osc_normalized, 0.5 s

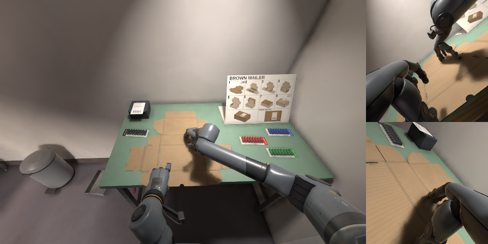R 608 -53 16, 3 1 -100, 90 43 3, 96, tips 15 -11 122, 29 106 123, 6 109 124, -18 107 121. L 377 68 79, 38 -1 -93, -93 5 -38, 33, tips 18 -12 113, 27 -81 114, 6 -44 75, -13 -40 67. Base. Head -1 45. Camera 132 -1 654, 71 -1 -70, -1 -100 0

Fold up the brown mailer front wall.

[-0.104, 0.004, 0.001, 0.000, 0.000, 0.000, -1.00, 0.010, -0.010, -0.004, 0.000, 0.000, 0.000, 0.000, -0.007, 0.003, 0.000, 0.000, 0.000, -0.065, -0.051, -0.296, -0.020, -0.124, 0.079, 0.26, 0.000, 0.000, 0.000, 0.000, 0.000, 0.000, 0.000, 0.000, 0.000, 0.000, 0.000, 0.000, 0.000, 0.000, 0.000, 0.000, 0.000]
